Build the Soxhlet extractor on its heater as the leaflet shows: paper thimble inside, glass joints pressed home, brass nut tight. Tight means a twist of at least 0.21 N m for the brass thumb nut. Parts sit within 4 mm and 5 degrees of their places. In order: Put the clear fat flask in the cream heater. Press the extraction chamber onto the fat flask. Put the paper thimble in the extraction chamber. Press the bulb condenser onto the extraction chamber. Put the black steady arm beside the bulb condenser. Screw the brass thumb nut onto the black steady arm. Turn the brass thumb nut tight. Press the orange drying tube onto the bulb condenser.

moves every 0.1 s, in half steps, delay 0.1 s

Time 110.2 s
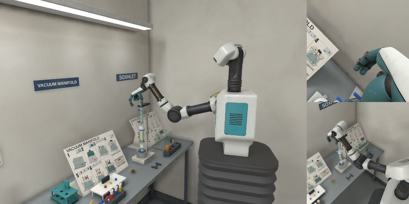C511 R467576611499600503405498531055t515511624i523582625m507582625r490540566l479539560e537583574

R482604438500490498500
R486608443498490498500
R490610452498490498500
R494612454498492500500
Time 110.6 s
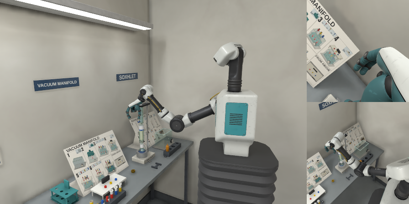C511 R463599599500600503403500523055t515511624i523582625m507582625r490540566l479539560e541599563

R495614459498492500500
R495614461498492502500
R496614463498492500500
R498616463498494500500
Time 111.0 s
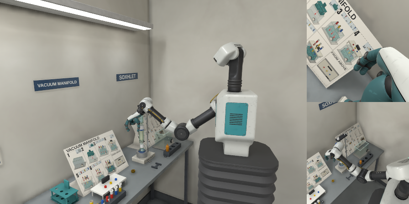C511 R461621592500600502402500518055t515511624i523582625m507582625r490540566l479539560e547610556

R498616463500494500500
R500616465500494502500
R500616465500494502500
R500616465498494502500
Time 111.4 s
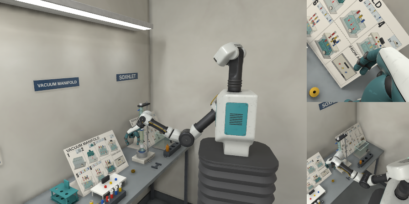C511 R461643586500600501401500514055t515511624i523582625m507582625r490540566l479539560e554617551

R502618468498494500500
R501618472500494500500
R502610476
R503600482500496502500
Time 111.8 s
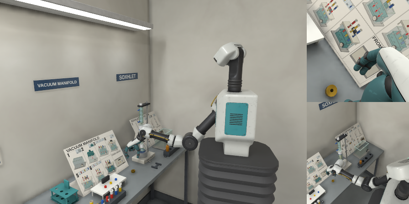C511 R460663581500600500401500511055t515511624i523582625m507582625r490540566l479539560e557620548

R504578489
R503556496
R500532498
hold
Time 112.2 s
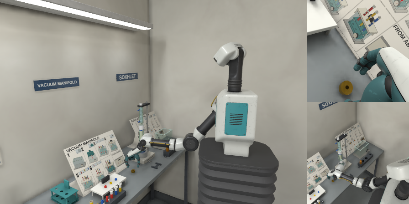C511 R461678580500600500400500510055t515511624i523582625m507582625r490540566l479539560e558621547

hold
hold
hold
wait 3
R500514500t500505500i500495500m499496501
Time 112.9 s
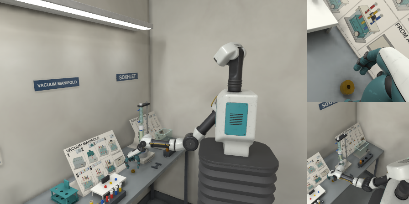C511 R461679580500600500400500510055t515511624i523582625m507582625r490540566l479539560e557621548

R502530500
R502540500t500505500i500495500m500495500
R502532498t500504500i500495500m500495500
R503518496t500504500i500495500m500495500
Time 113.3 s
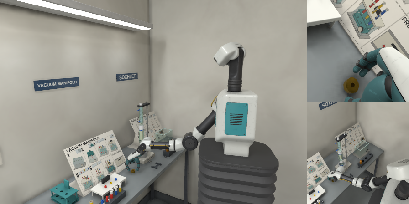C511 R460686580500600500400500510044t515517624i523576625m506576625r490540566l479539560e556620549

Rt500504500i500495500m500495500
Rt500504500i500495500m500495500
Rt500504500i500495500m500495500
Rt500504500i500495500m500495500
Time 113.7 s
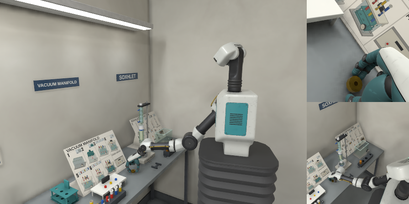C511 R461687580500600500400500510034t515521624i523570625m506570625r490540566l479539560e556620548

Rt500504500i500495500m500495500
Rt500504500i500495500m500495500
Rt500505500i500495500m500495500
Rt499500500i500499500m500494500
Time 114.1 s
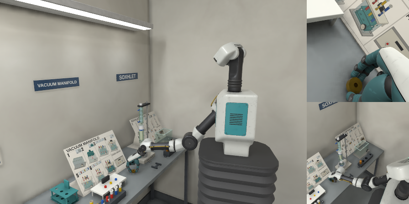C511 R461687580500600500400500510025t515525625i524564626m506565626r490540566l479539560e556620548

Rt500506499i500498499m500498499
R502498498t501512497i499496498m500496497r500500498l500500498
Rm500497498r500500497l501500497
Ri499496499m500496498r500500497
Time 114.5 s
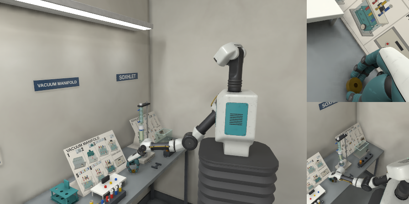C511 R461687580500600500400500510022t516526624i523564625m506564625r490540564l479539558e556620548

Ri500494499m500494498r500500497l501500497
Rt500511498r500500497
R500484498r500500497l500500498
R500460500r500500497l500500498
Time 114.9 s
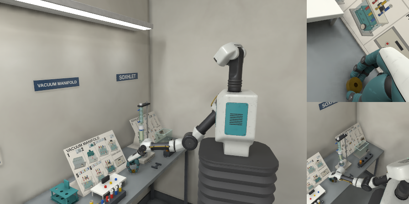C511 R461686580500600500400500510022t516526625i524563625m506564625r490540560l479539555e556620548

R498428502t500512497l500501498
R501398506500500498500r500501498l500501498
R502380513t501514496i498494498m499493497r500501498
R502374521t501515496i498493498m499492497l500501499
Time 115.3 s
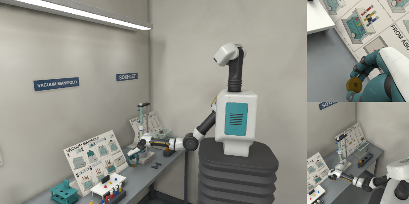C511 R461673581500600500400500510022t515526625i524563625m506564625r490540558l479540553e558621548

R502376523r500501499l500501499
R504376525500498498500
R506376525r499501499l500501499
R508376526
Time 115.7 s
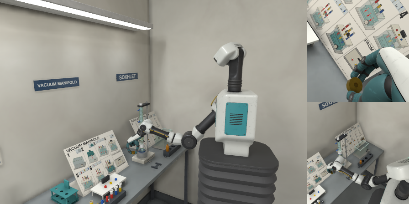C511 R461651586501600500400501509021t515527624i524563625m506564625r490541557l478541552e556619551

R508376526500498500500
R507374528r500502499
R507376530502498498500
R507378528
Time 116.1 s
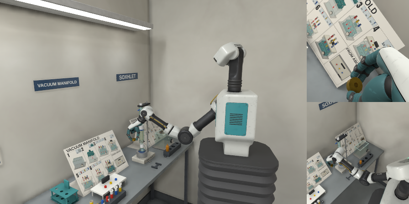C511 R463625592501600501400501508021t515527624i524563625m506564625r490543556l478542551e549612558

R509378528
R511378530
R513378533500498500500
R514378537
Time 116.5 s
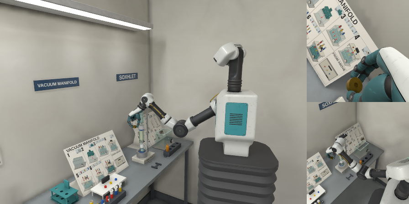C511 R464606597501600501400501508021t515527624i524563625m506564625r490543555l478542551e545604564

R517382540500500500500
R519384544
R522386549500502500500
R525388553
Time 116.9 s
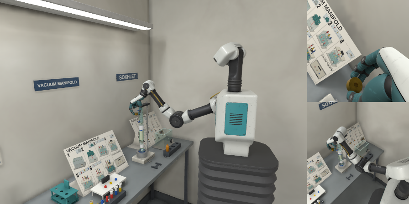C511 R468582606501600501400501508021t515527624i524563625m506564625r490543555l478542551e539587574

R530396562500502502500
R532402571500502502500
R535414579500502502500
R539424588500502502500
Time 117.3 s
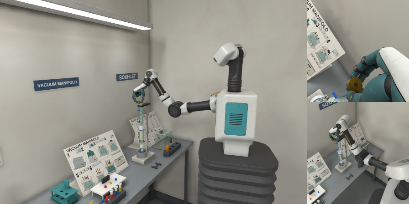C511 R472566618501600501400501509021t515527624i524563625m506564625r490543555l478542551e539576582

R542440595
R545454601500502502500
R542478595
R537508582500502502500
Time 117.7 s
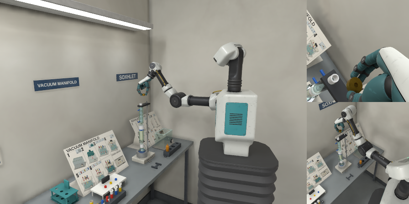C511 R480556636500600500400500510021t515527624i524563625m506564625r490543555l478542551e543562592

R525532555
R514542527
R505532505
hold
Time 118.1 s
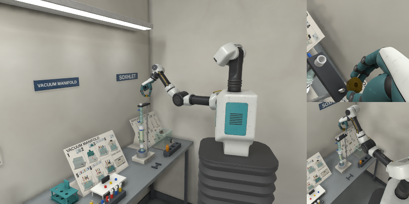C511 R484562647499600500401499510021t515527624i524563625m506564625r490543555l478542551e548561597

R503500494
hold
hold
hold
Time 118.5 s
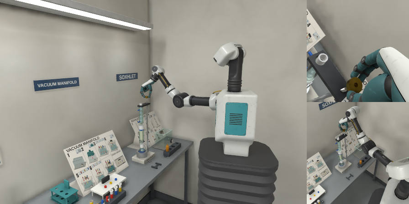C511 R484563646499600500401499510021t515527624i524563625m506564625r490543555l478542551e549564598

R503506496498500500500
R503516496498500502500
R503522496
R503520496498500502500
hold
